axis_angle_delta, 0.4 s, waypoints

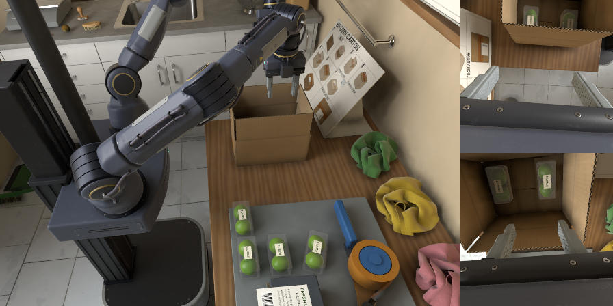R 563 60 1109, 0 0 -100, 100 -1 0, 63. L 578 267 1153, -2 -38 -93, -100 3 0, 110. Base. Camera 351 -725 1657, 4 71 -71, 99 -10 -5

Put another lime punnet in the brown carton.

right position: -1.9 -12.5 -1.2; rotation: 0.03 0.99 -0.15 0.2
left position: 0.0 -0.2 0.0; rotation: 0.99 -0.15 -0.02 0.1
base: 0.0 0.0 0.0
